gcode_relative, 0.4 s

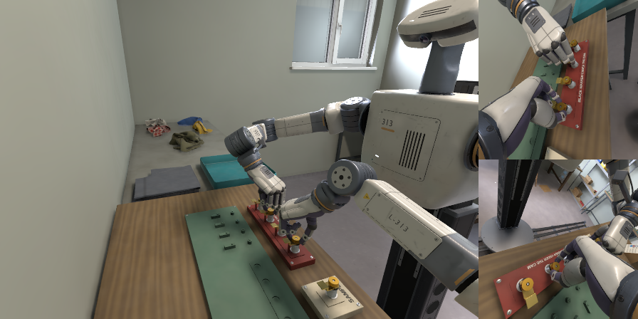R 429 -133 61, 0 0 -100, -58 81 0, 8, tips 15 30 124, 15 63 126, 6 43 74, -10 40 66, -21 39 60. L 431 8 61, 0 0 -100, -58 81 0, 8, tips 15 -30 124, 16 -63 125, 6 -43 75, -10 -40 66, -21 -39 60. Base. Camera 740 439 457, -32 -88 -35, -94 34 0

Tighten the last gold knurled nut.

T1 G91 G1 X0.2 Y0.1 Z-0.5 A-0.1 B0.0 C-10.2 S0.0
T1 M100 (thumb) 1.5 8.3 -2.8
T1 M100 (index) 2.5 -12.6 -4.3
T1 M100 (middle) 0.1 0.1 -2.4
T1 M100 (ring) 0.0 0.0 -1.8
T1 M100 (little) -0.3 -0.1 -1.2
T2 G91 G1 X0.0 Y0.0 Z0.0 A0.0 B-0.1 C-10.0 S0.0
T2 M100 (thumb) 0.6 -8.8 -2.7
T2 M100 (index) 1.5 9.8 -3.5
T2 M100 (middle) 0.6 -0.4 -2.7
T2 M100 (ring) 0.1 0.1 -1.8
T2 M100 (little) 0.2 0.0 -2.1
